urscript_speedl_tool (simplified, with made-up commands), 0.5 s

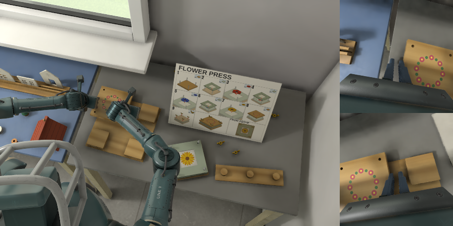R -164 1321 648, 15 87 47, 96 -1 -28, 13. L -335 1321 695, 12 86 49, 97 1 -26, 13. Base. Camera 1358, 0 90 43, 100 0 0

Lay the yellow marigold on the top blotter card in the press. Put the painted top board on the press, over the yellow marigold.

right: speedl(in_tool([0.045, -0.003, -0.077, 0.00, 0.00, 0.00]), a=5)
right: rq_move(223)
left: speedl(in_tool([0.044, 0.000, -0.076, 0.00, 0.00, 0.00]), a=5)
left: rq_move(222)
set_base([0.000, 0.000, 0.000])
